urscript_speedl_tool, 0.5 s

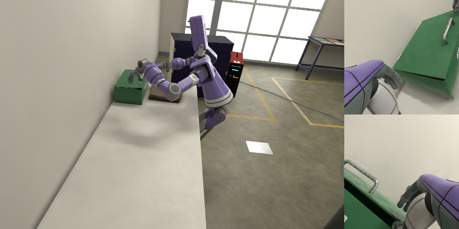R -169 815 1986, -70 68 -22, -65 -73 -20, 27, tips 15 27 124, 21 70 125, 4 69 125, -12 70 122. L -218 738 1539, 0 100 0, 76 0 -65, 75, tips 15 -2 124, 21 -92 125, 4 -92 126, -12 -92 121. Base. Camera 991, 5 54 84, 100 -9 0

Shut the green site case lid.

speedl(in_tool([0.002, -0.008, 0.001, 0.00, 0.00, 0.00]), a=5) # right
rq_move(170) # right
set_thumb([0.001, -0.006, 0.001]) # right
set_index([0.000, 0.000, 0.000]) # right
set_middle([0.000, 0.000, 0.000]) # right
set_ring([0.000, 0.000, 0.000]) # right
speedl(in_tool([0.000, 0.000, 0.000, 0.00, 0.00, 0.00]), a=5) # left
rq_move(56) # left
set_thumb([0.000, 0.000, 0.000]) # left
set_index([0.000, 0.000, 0.000]) # left
set_middle([0.000, 0.000, 0.000]) # left
set_ring([0.000, 0.000, 0.000]) # left
set_base([0.000, 0.000, 0.000])
